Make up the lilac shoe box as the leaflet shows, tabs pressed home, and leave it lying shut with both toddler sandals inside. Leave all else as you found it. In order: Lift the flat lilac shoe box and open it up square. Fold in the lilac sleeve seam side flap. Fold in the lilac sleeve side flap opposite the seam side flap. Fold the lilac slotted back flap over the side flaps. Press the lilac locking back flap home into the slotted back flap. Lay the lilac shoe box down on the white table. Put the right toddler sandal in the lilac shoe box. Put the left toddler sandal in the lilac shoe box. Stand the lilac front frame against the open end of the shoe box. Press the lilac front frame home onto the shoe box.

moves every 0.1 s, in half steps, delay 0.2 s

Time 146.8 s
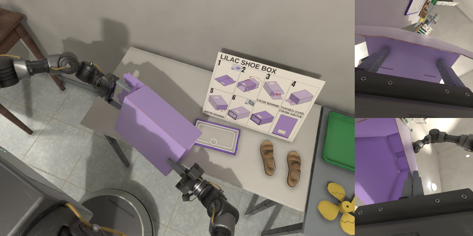C562 R488722326426483565445458427000e521689229 L450720386581522446539410522110e340679394

R496498500502500501500 L521504477
hold
R492496507
L510500482
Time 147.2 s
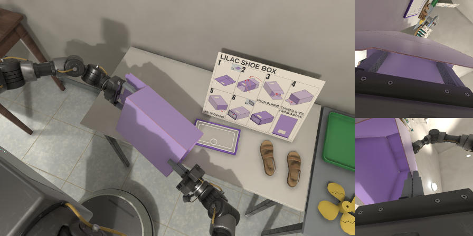C562 R490723325427484566445458428000e521689227 L453721385582522447539410522110e342680394

hold
hold
L518502476
L523502469
L523502469
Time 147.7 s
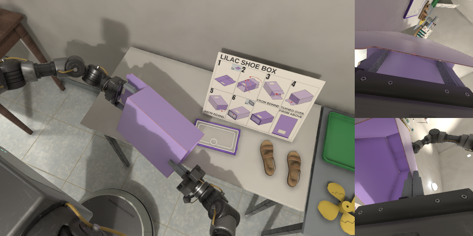C562 R490723325427484566444458428000e521689227 L454721384582522447539410522110e342681394

hold
hold
hold
L486494501
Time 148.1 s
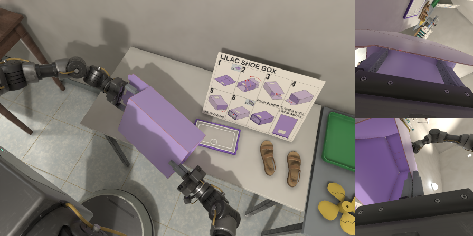C562 R490723325427484567444458428000e521689227 L455721383582522447539410522110e343681393

L455488528
L423482563
L401480590
L397480594
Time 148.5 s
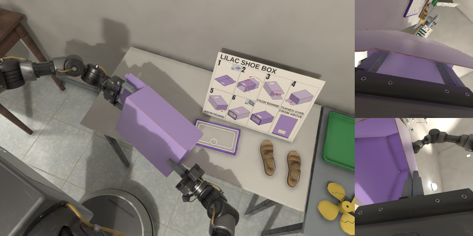C562 R489722326426483566445458428000e520690228 L448720388581522446539411522110e338678395

L410484590
L452502588
L501518582
L544528549
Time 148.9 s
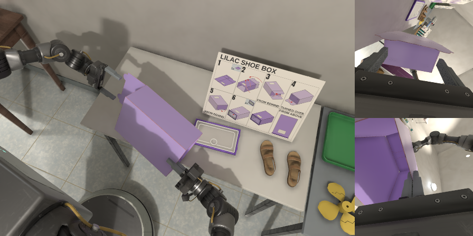C562 R488722326426483565445459427000e520689228 L431718408582522446538410522110e333669400

L562528511
L555516466
L534500434
L498478408
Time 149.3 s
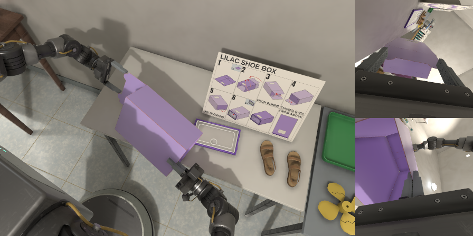C562 R489722326426483565445458427000e520689228 L441722411581522446539411522110e348669400

L474462393
L479460375e394534470
L499466376
L514478394
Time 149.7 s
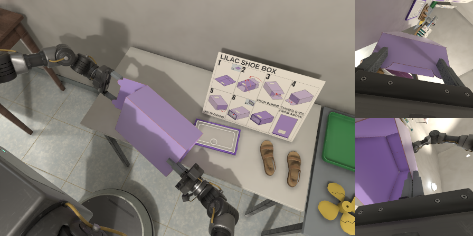C562 R488722326426483565445459427000e520690228 L439716388581522446539411522110e330676396

L520488425
L517496457
L511500479
L507502490
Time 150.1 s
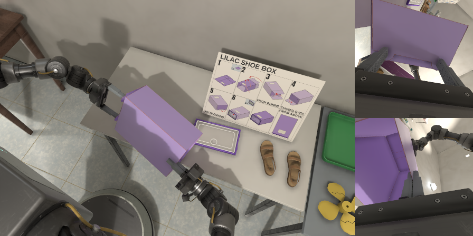C562 R488722326426483565445459427000e520690228 L442713375581522446539411522110e326681392

L507502490
L512502486
L513502484
hold
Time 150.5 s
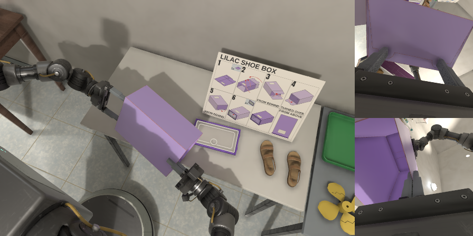C562 R489722326426483565445459427000e520689228 L444714373581522446539410522110e327682391

L507502490
hold
hold
L495494502504500502500
R493498505503502499500 L482486513507500504500
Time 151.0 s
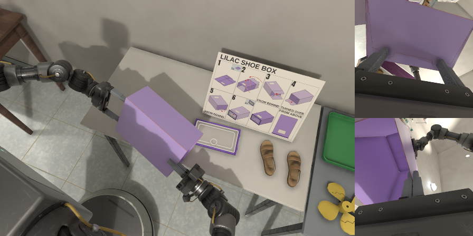C562 R489722326426483565445459427000e521689228 L444714372582522446538410522110e327682391

R490492506509506491500 L463474530515500506500
R488490505518514480500 L447470544521502507500
R484500505529522468500 L432468545529502509500
R478518506535528460500 L425470541535502512500
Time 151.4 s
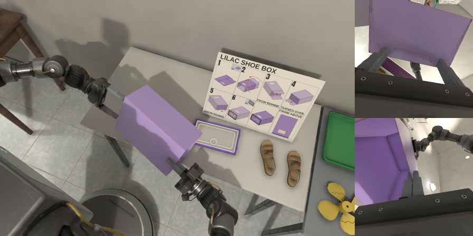C562 R487721327429484568438469428000e520690226 L437709378580531449542410512110e322676394

R477526508538530455500 L422476531541502513500
R478526511537530452500 L420484525546502516500
R479522514534530450500 L421492521550502518500
R480520516532532449500 L422496522550502518500
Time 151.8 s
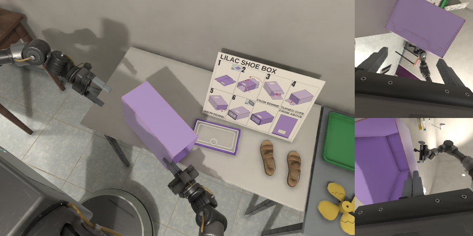C562 R483725329437487577422503437000e515693221 L423705384577548458549413490110e309664397

R482520517530532448500 L424504527550502516500
R484520516529532447500 L426510532550502516500
R487524516525532445500 L428516541550502516500
R487528516522532443500 L430518546550502518500
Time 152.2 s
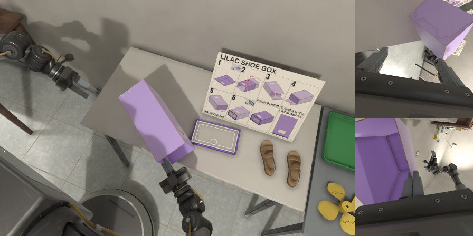C562 R480729332451490586419542459000e509696217 L408706389570568477558428463110e299654396

R488532514520532442500 L433520548550500518500
R489536512518532442500 L433520548551500519500
R492540511515530440500 L433520548550502518500
R491544509512530440500 L432518550550502518500
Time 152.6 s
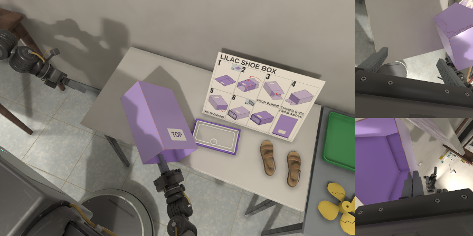C562 R478735335467494594436575483000e501701215 L395709398561579502565451441110e291649393

R493550505507530440500 L435516549549502515500
R492556502506530439500 L439514546547500514500
R494562499503530440500 L444512540541500513500
R495564497503528445500 L452510533535500512500
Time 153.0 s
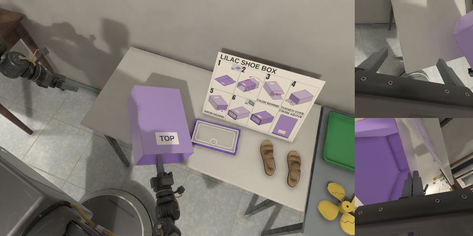C562 R476747336488499599474597498000e492706216 L381713409552580531568483429110e284647388

R495560497500522459500 L466506525527500510500
R496552498499514472530 L473506520519500506500
R500530500500508487500 L485502510510500503500
hold
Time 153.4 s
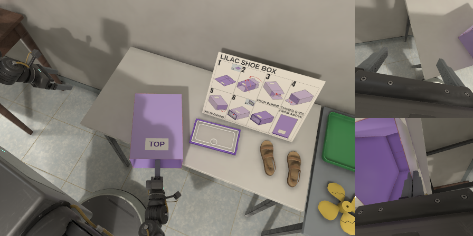C562 R475758335501500600499600500011e482712219 L374714413547577543568499427110e279646384

R500502500500500500500
hold
hold
hold
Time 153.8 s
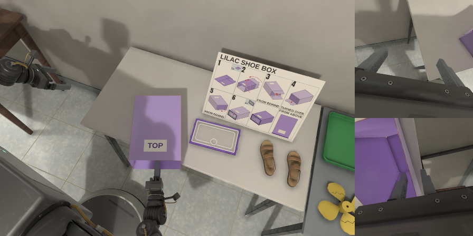C562 R475758335501500600500600500030e480712220 L374714413547577544568500427110e278646383

R499498468
R500500434
R500502416
R501500428
R501498457
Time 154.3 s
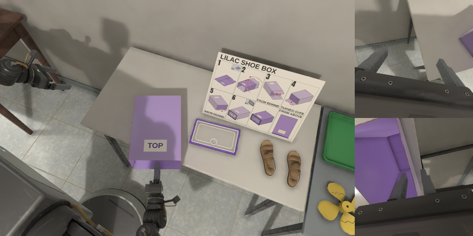C562 R475758328501500600500600500030e481710212 L374714414547577544568500427110e278646383

hold
hold
hold
hold
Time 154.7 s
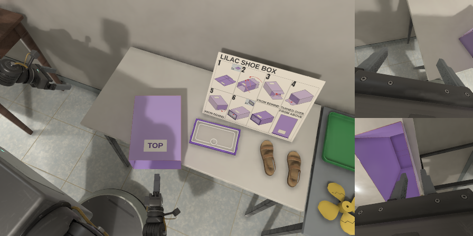C562 R475758320501500600500600500030e481708209 L374714413547577544568500427110e278646383

B504500496
B514500482
R500502500 L503502504 B529499463
R504504502 L508504507 B543498446
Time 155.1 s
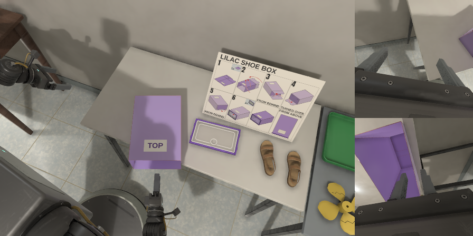C562 R477758320503499600501600501030e481708209 L377714415548576543567500426110e281646387

R507506504 B550497439
L509502505 B551497438
B545498445
B533499460
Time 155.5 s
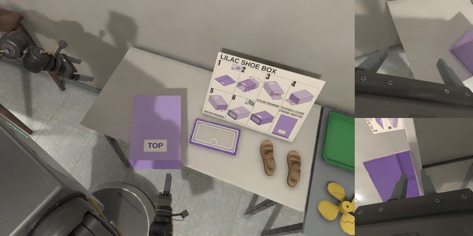C562 R494758321518500598500600500030e481708209 L409715429554577535556500417110e315646418

L492496493 B519499477
hold
R496496500 L490498497
hold
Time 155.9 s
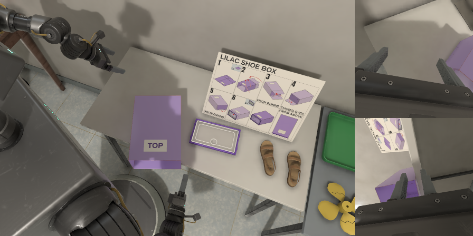C562 R506759319527500596500600500030e482708210 L433715436557577530547500412110e332646432

hold
hold
hold
hold
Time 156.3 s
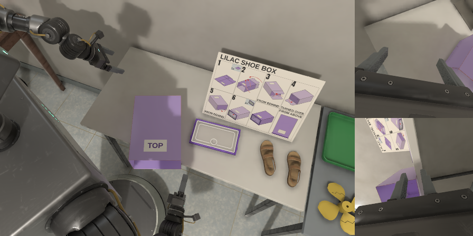C562 R505758320527500596500600500030e482708210 L432714436557577530547500412110e331646431

hold
R528498490494498490536
R563500480486494479500
R602500467475490466500
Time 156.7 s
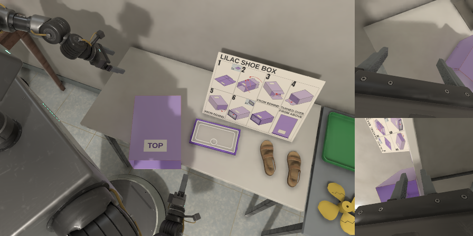C562 R506758319527500596502600499030e483707210 L432714435557577530547500412110e331646431

R619500460470488459500
R635498453467488452500
R637498453467486452500
R642498452465486451500
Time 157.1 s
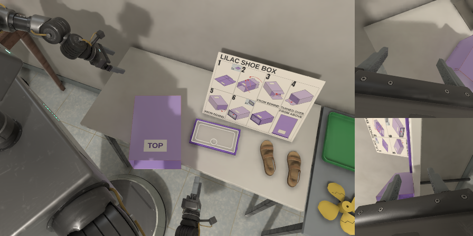C562 R525758313522510597524596485066e500699206 L432714436557577530547500412110e331646431

R639498453465486451500
R640498455465486451500
R641494458465486451500
R643488471465486451500
